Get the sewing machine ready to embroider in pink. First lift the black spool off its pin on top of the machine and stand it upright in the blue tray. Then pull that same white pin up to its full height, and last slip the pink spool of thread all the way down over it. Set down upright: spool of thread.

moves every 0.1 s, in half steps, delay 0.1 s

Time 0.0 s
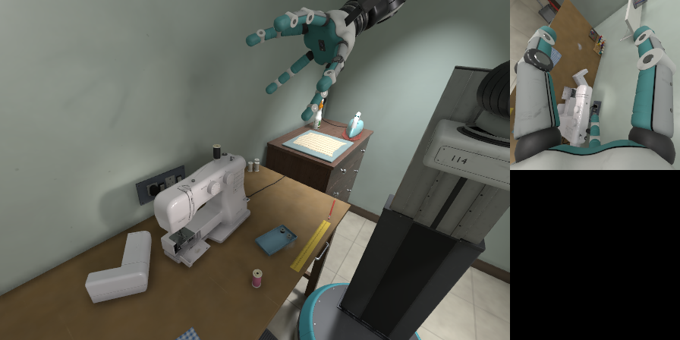C530 R518514359430554454444496583158t500410647i585472647m553573647r447573647l415472647e647426375

hold
R494504513498506494500t500504500i496501500m498497500r502497500l504501500
R484514530494514485500t500507500i493502500m496494500r504494500l507502500
R475522546491522476500t500510500i491503500m494492500r506492500l509503500
R470528556488530468500t500510500i491503500m494492500r506492500l509503500
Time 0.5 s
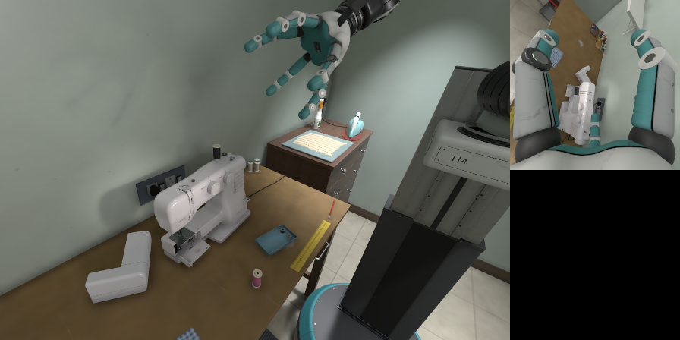C530 R516516363431558457449503586153t500416647i580474647m550568647r450568647l420474647e645426375

R467532564489536466500t500509500i490503500m494492500r506492500l510503500
R464534569490538468500t500506500i490504500m494491500r506491500l510504500
R461538573492542469500t500505500i490504500m494491500r506491500l510504500
R459540578495544470500t500505500i490504500m494491500r506491500l510504500
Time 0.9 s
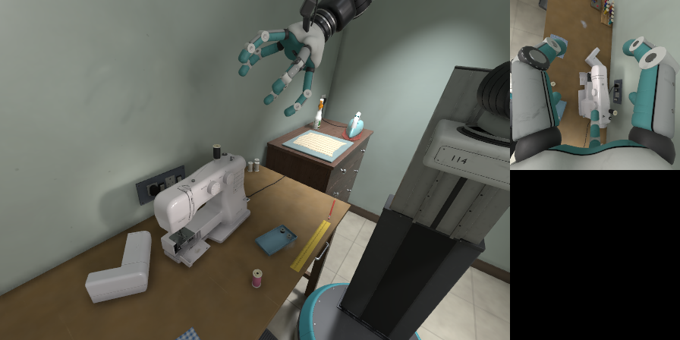C530 R509523377437571469476520595129t500426647i568478647m542558647r458558647l432478647e635426377

R457544578496546474500t500506500i490503500m493491500r507491500l510503500
R458546580498548477500t500507500i489503500m493491500r507491500l511503500
R458548580499550481500t500508500i489503500m493491500r507491500l511503500
R459548582501552485500t500509500i489503500m493491500r507491500l511503500
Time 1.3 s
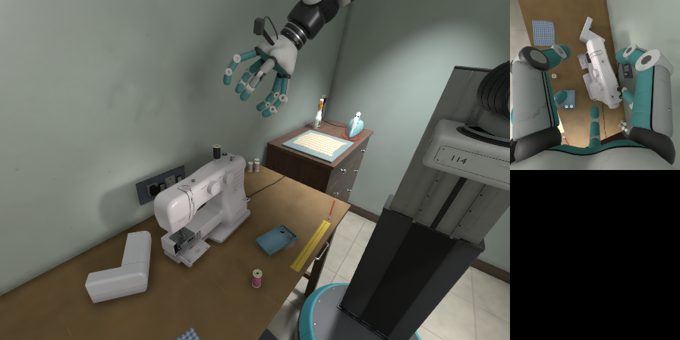C530 R500533395444582487513524596106t500434647i556482647m534547647r466547647l444482647e622429381

R460548580500550489500t500509500i489504500m493491500r507491500l511504500
R463548576499548496500t500509500i489504500m493491500r507491500l511504500
R464548574497548499500t500509500i494502500m497495500r503495500l506502500
R465548571496546501500t500510500i495502500m497495500r503495500l505502500
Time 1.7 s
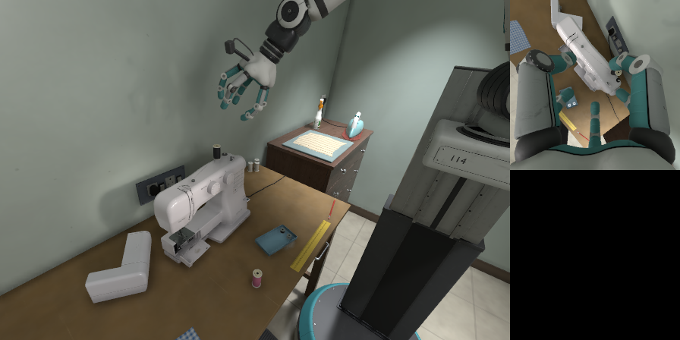C530 R491544412449586505547523585081t500445647i543486647m526537647r474537647l457486647e608435385

R466546569493544505500t500510500i496501500m497496500r503496500l504501500
R471546565488542509500
R473542559486540509500t500505499i492503498m495493498r505493498l508503498
R476540554485538512500i499500500m500499500r500499500l501500500
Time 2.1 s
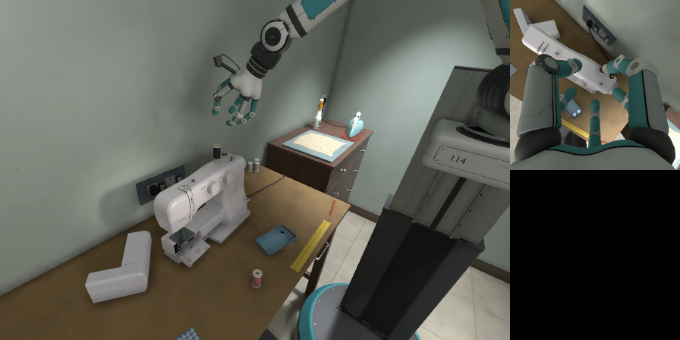C530 R484554427449585515570530565067t500456647i539487647m524533647r476533647l461487647e596442391

R478536549485536512500i498500499m500499499r500499499l502501499
R482532543485534510500t500503500i502499500m502502500r498502500l498499500
R485528538486530509500m501502500r499502500
R486524531488524509500
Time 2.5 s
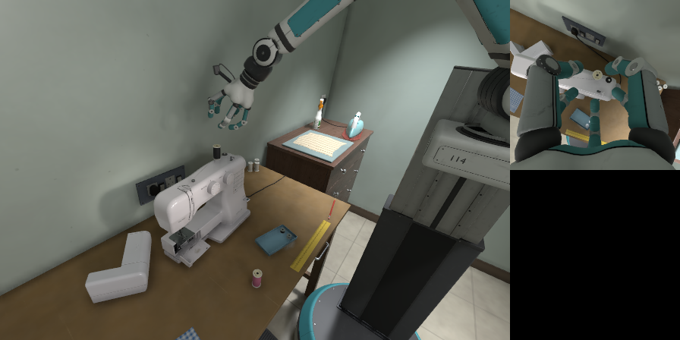C530 R478562437448583519581542540063t500459646i537488646m523531646r477531646l463488646e589449396

R493516520494516507500
R499506509
hold
R502496499
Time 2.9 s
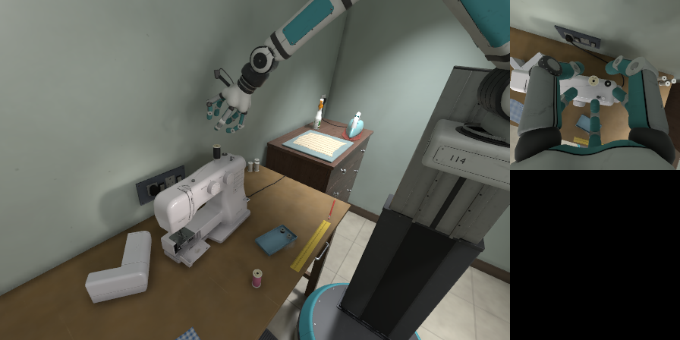C530 R477565441447582521583546531064t500460646i538487646m523532646r477532646l462488646e586453398

hold
R497512499t500503500i497501500m498497500r502497500l503501500
R492534501498500501500t500504500i496501500l504501500
R487552501t500504500m497496500r503496500
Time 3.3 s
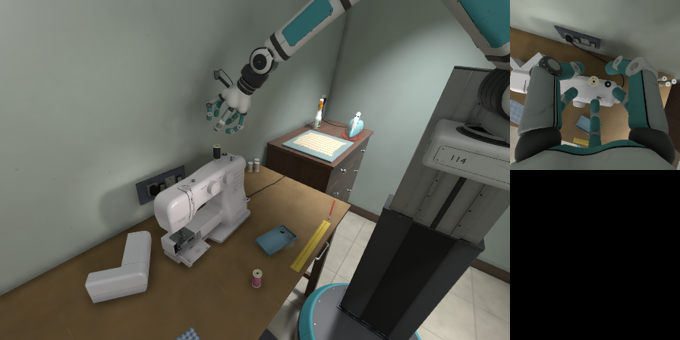C530 R476567441447582521583546531061t500462646i537488646m523531646r477531646l463488646e586454398

R488560502500500500500t500500501i500501500m500499500r501500500l500500501
R492564501t500504499i494502498m496494498r504494498l506502498
R496566500500500500500t500501500i499500500m499499500r501499500l501501500
R498558501t500503499i497501499m498498499r502497499l504501499
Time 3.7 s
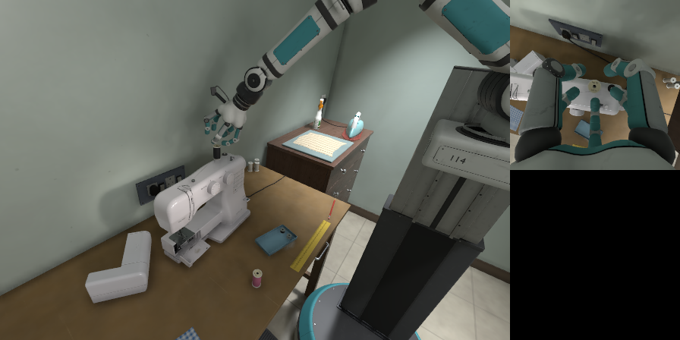C530 R473581442447582520583546531052t500465646i533489645m520527646r480527646l467489646e580462401

R498548501t500508497i490503497m494492497r506492497l510504497
R498528501t500501500i501500500m500500501r500500501l500500501
R500512500t500504499i494502499m496495498r504495498l506502498
Rt500496502i505499502m503505502r496505502l495498502
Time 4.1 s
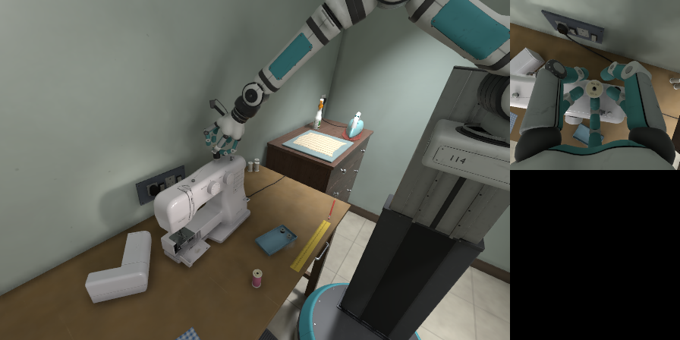C530 R472590442447582520583546531043t500470645i528491644m517524645r483524645l472491645e575468402

Ri504499502
Rr496505502l495498502
Rm502502501r498502501
Rt500499500
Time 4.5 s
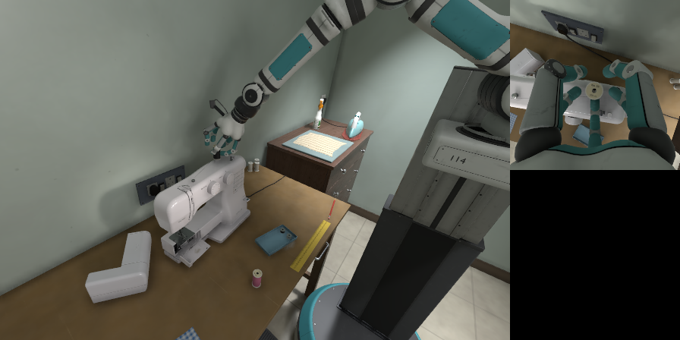C530 R472590442447582520583546531052t500467646i532490646m520527646r480528646l468490647e575469402

R504496499
hold
R504496499
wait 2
Rt500507501i496501501m498497501r501499500l504501501
hold
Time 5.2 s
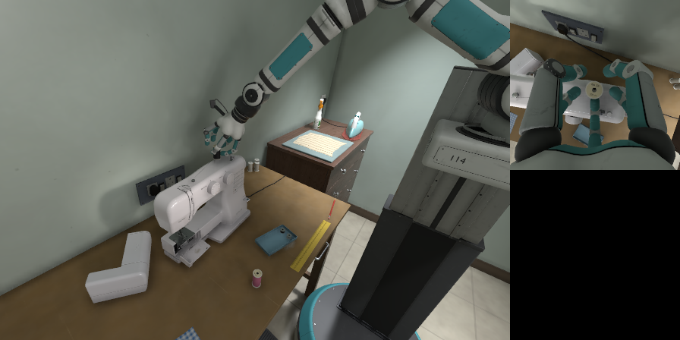C530 R472589442447582520583546531052t500466646i532490647m520527647r480528647l468489647e575468402

Rt500508500m498497501
Ri495502499m498497500l504502500
Ri494502499m497497500l504502500
Rm497497500
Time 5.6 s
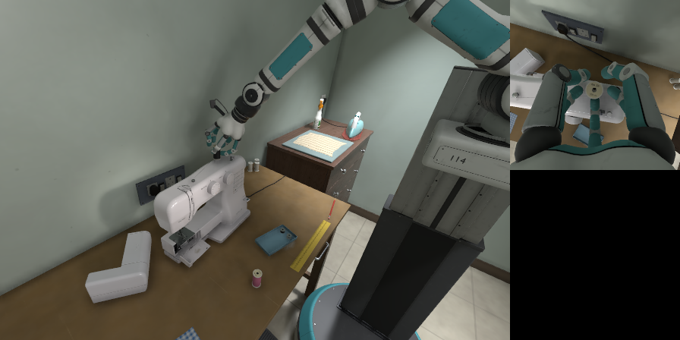C530 R472589442447582520583546531043t500475647i527491647m517524648r480527646l473491648e575468402

Rm498497500l504501500
Rm498496500l504501500
Rm498496500l504501500
Rm498497500l504501500
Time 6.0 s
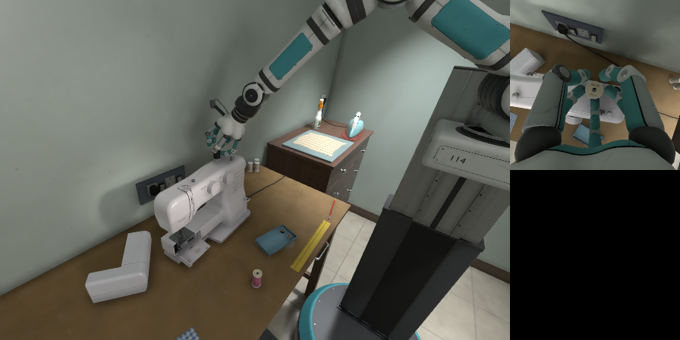C530 R472589442447582520583546531039t500475647i523492646m515520648r480527646l477493648e575468402

Rm497497500l505501500
Rm497496500l505502499
Rm497496499l505502499
Rm496495498l506503498
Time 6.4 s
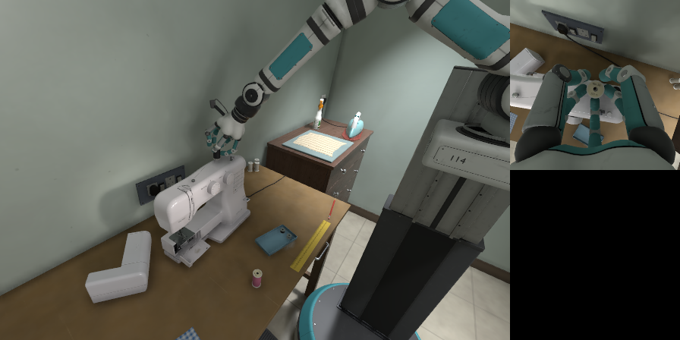C530 R472589442447582520583546531037t500475647i523492646m513517648r480527646l481493648e575468402

Rm495494498l507503497
R502496499m495494497l508504496
R502490499m494494497l508505496
R502484499m493494496
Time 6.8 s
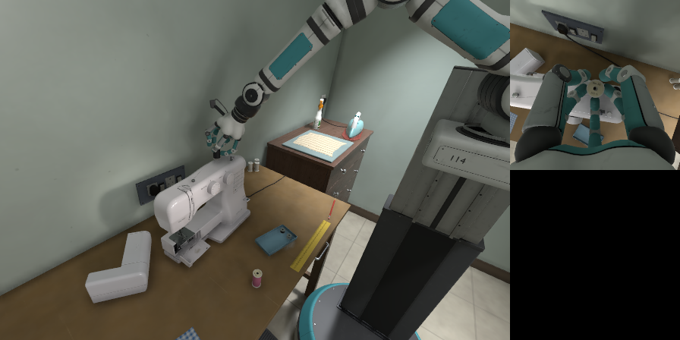C530 R472589442447582520583546531036t500475647i523492646m512516648r480527646l482493648e575468402

R502474499m492494496l508506496
R504468499
R504460499
R502458499
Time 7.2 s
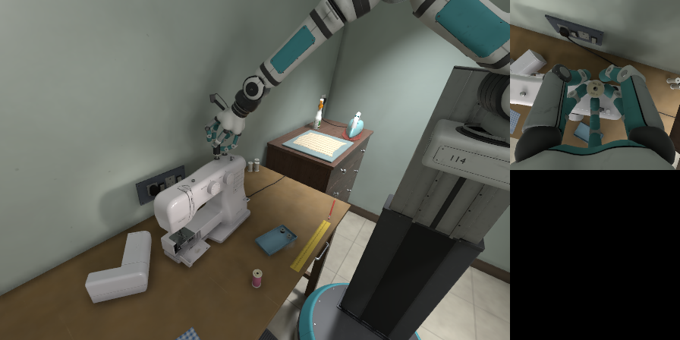C530 R473584442447582520583546531036t500475647i523492646m512516648r480527646l482494648e577465402

R502472499
hold
hold
hold
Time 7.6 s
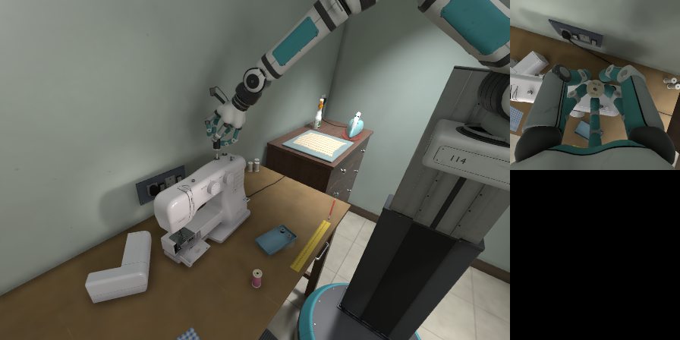C530 R472579442447582520583546531036t500475647i523492646m512516648r480527646l482494648e579462401

R530494482
R559490464500498500500
R579488450500496500500
R589494447
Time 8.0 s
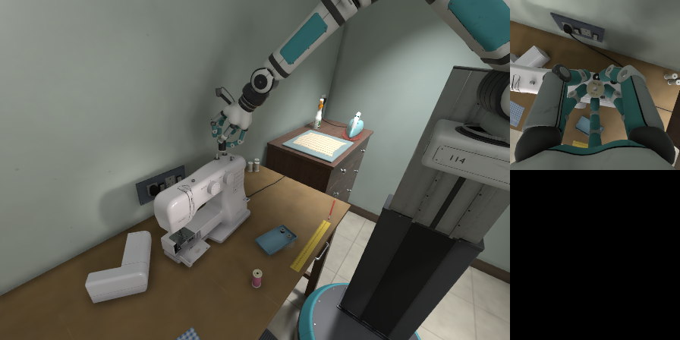C530 R480578437447582520583546531036t500475647i523492646m512516648r480527646l482494648e582458399

R587500447500496500500
R583506449
R583512447499496498500
R586520446499496498500
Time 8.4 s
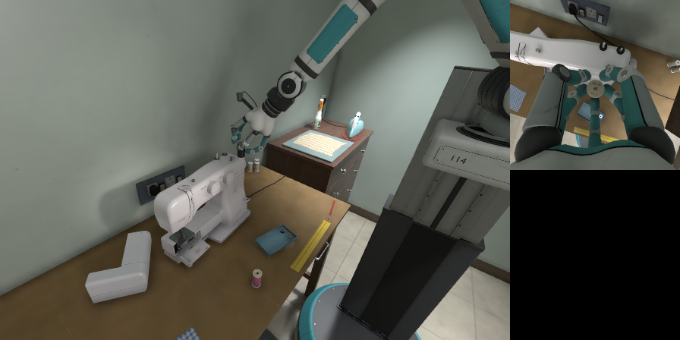C530 R498579426446582519582546533036t500475647i523492646m512516648r480527646l482494648e590448394

R588530445500494500500
R587542447500494500500
R579556450
R571568456499496498500
